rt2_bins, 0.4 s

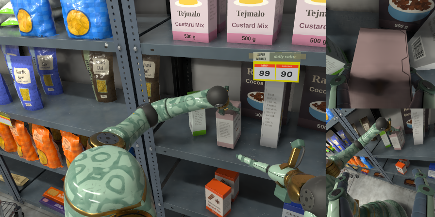R 345 -89 304, 9 93 -35, 90 -23 -37, 83, tips 0 -50 96, 0 49 97. L 519 345 146, 51 49 -71, 69 -73 0, 57, tips 0 35 97, 0 -34 99. Camera 53 -456 697, 23 84 -49, 94 -32 -10

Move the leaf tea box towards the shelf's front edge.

0 128 128 128 128 128 128 0 128 128 128 128 128 128 110 116 128 128 129 99 125 128 128 128 128 128 128
